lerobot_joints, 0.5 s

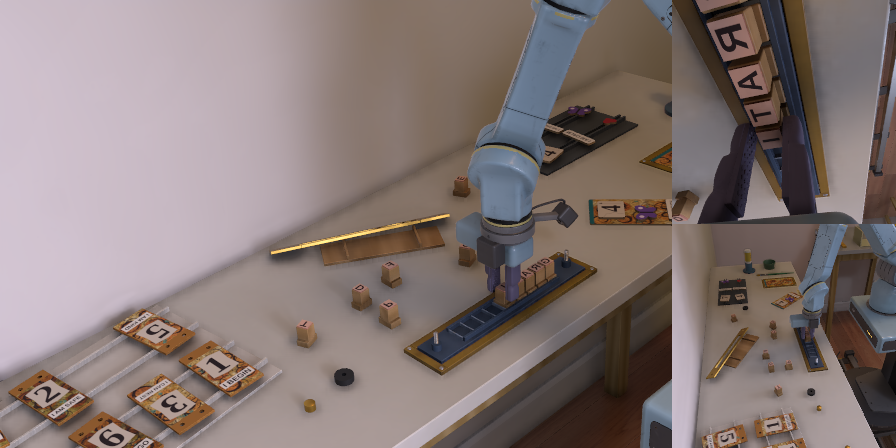R joints -17 34 5 127 -15 22 -64, 436 147 39, 1 0 -100, -100 1 -1, 21. Torso joints 500. Camera -297 951 788, 70 -51 -50, -63 -77 -11
{"j1.pos": -17.1, "j2.pos": 34.4, "j3.pos": 5.3, "j4.pos": 126.5, "j5.pos": -15.2, "j6.pos": 22.2, "j7.pos": -64.5, "grip.pos": 30, "t1.pos": 499.7}

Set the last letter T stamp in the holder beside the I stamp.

{"j1.pos": -16.9, "j2.pos": 32.9, "j3.pos": 5.8, "j4.pos": 126.7, "j5.pos": -15.4, "j6.pos": 23.8, "j7.pos": -65.0, "grip.pos": 39, "t1.pos": 499.7}
